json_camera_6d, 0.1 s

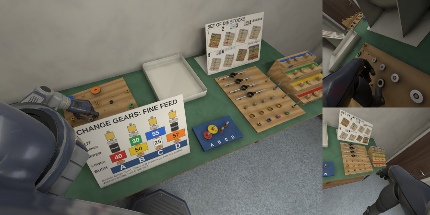R 527 51 313, 0 56 83, 40 -76 52, 96, tips 15 -12 123, 21 106 124, 4 106 125, -13 107 122, -28 104 102. L -373 55 818, -1 49 87, -99 9 -6, 20, tips 17 -22 106, 17 -72 108, 6 -44 74, -10 -40 66, -22 -39 59. Base. Head 24 56. Camera 739, 0 -56 -83
{"right": {"position": [0.527, 0.051, 0.313], "rotation": [-0.916, -0.332, 0.226, 0.401, -0.756, 0.518], "gripper": 0.096, "thumb": [0.015, -0.012, 0.123], "index": [0.021, 0.106, 0.124], "middle": [0.004, 0.106, 0.125], "ring": [-0.013, 0.107, 0.122], "little": [-0.028, 0.104, 0.102]}, "left": {"position": [-0.373, 0.055, 0.818], "rotation": [0.114, 0.865, -0.489, -0.993, 0.095, -0.064], "gripper": 0.020, "thumb": [0.017, -0.022, 0.106], "index": [0.017, -0.072, 0.108], "middle": [0.006, -0.044, 0.074], "ring": [-0.010, -0.040, 0.066], "little": [-0.022, -0.039, 0.059]}, "base": [0.000, 0.000, 0.000], "head": [0.411, 0.970]}

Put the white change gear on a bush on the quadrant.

{"right": {"position": [0.527, 0.051, 0.314], "rotation": [-0.916, -0.331, 0.226, 0.401, -0.755, 0.519], "gripper": 0.096, "thumb": [0.015, -0.012, 0.123], "index": [0.021, 0.106, 0.124], "middle": [0.004, 0.106, 0.125], "ring": [-0.013, 0.107, 0.122], "little": [-0.028, 0.104, 0.102]}, "left": {"position": [-0.373, 0.063, 0.831], "rotation": [0.114, 0.865, -0.488, -0.993, 0.094, -0.065], "gripper": 0.020, "thumb": [0.016, -0.022, 0.106], "index": [0.017, -0.071, 0.108], "middle": [0.006, -0.044, 0.074], "ring": [-0.010, -0.040, 0.065], "little": [-0.021, -0.039, 0.059]}, "base": [0.000, 0.000, 0.000], "head": [0.411, 0.970]}
